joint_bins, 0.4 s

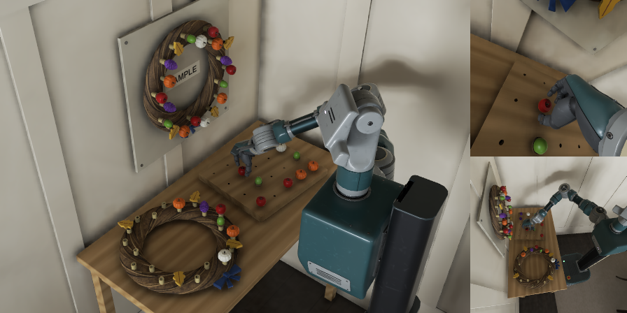R joints 83 67 -111 97 39 -49 84, 568 -370 58, 3 0 -100, 90 -43 3, 28, tips 15 17 125, 15 77 126, 6 44 74, -10 40 66, -21 39 59. Torso joints 658. Base. Camera -247 903 1317, 43 -65 -62, -83 -56 0

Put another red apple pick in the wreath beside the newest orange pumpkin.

127 128 128 128 127 128 129 54 128 133 128 128 123 128 128 128 128 128 128 128 128 128 128 128 128 128 128
